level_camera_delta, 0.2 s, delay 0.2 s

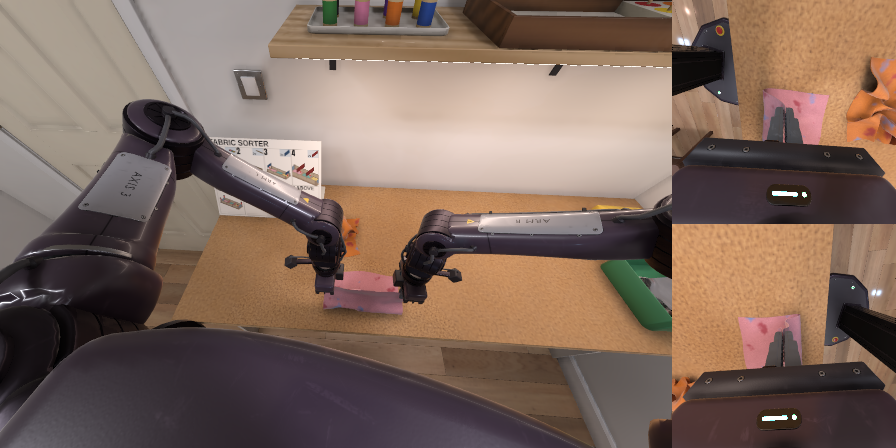R 193 640 216, 0 100 -5, -7 -5 -100, 2. L -26 641 239, -1 100 -6, 7 6 100, 2. Base. Camera 731, 0 81 59, 100 0 0

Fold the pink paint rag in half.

R503524536502500500498 L503524535501500500498 B500500500
